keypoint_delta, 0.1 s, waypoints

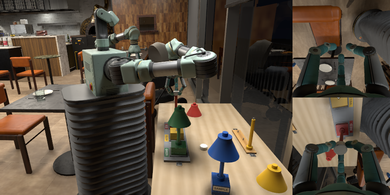R 150 340 1078, 5 100 1, -74 3 67, 29, tips 0 -24 145, 18 10 145, -20 11 145. L -93 270 1602, 0 100 0, 41 0 -91, 29, tips 0 23 146, 20 -11 146, -19 -11 146. Base. Camera 559, -1 32 95, 100 3 0

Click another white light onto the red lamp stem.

R500499499490500510511500491t500518492i478488488m523487488 L501500500498500505502500497t500500500i500500500m500500500 B500500500
